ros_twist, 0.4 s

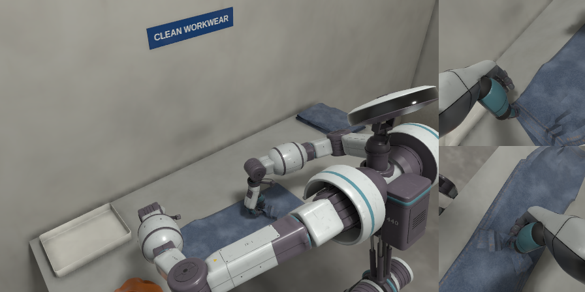R 539 33 847, 1 -57 -82, -1 82 -57, 0, tips 24 57 152, 30 80 154, 6 76 154. L 639 531 939, 0 0 -100, -91 41 -1, 50, tips 21 -22 153, 30 -93 155, 6 -93 154. Base. Camera -425 934 2176, 67 -46 -58, -59 -80 -4

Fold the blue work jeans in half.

right_twist: {linear: {x: 0.001, y: 0.010, z: 0.005}, angular: {x: -0.12, y: -0.01, z: 0.00}}
right_gripper: {position: 0.000}
right_thumb: {thumb_x: 0.000, thumb_y: 0.000, thumb_z: 0.000}
right_index: {index_x: 0.000, index_y: 0.000, index_z: 0.000}
right_middle: {middle_x: 0.000, middle_y: 0.000, middle_z: 0.000}
left_twist: {linear: {x: 0.000, y: 0.000, z: 0.000}, angular: {x: 0.00, y: 0.00, z: 0.00}}
left_gripper: {position: 0.050}
left_thumb: {thumb_x: 0.000, thumb_y: 0.000, thumb_z: 0.000}
left_index: {index_x: 0.000, index_y: 0.000, index_z: 0.000}
left_middle: {middle_x: 0.000, middle_y: 0.000, middle_z: 0.000}
cmd_vel: {linear: {x: 0.000, y: 0.000}, angular: {z: 0.000}}
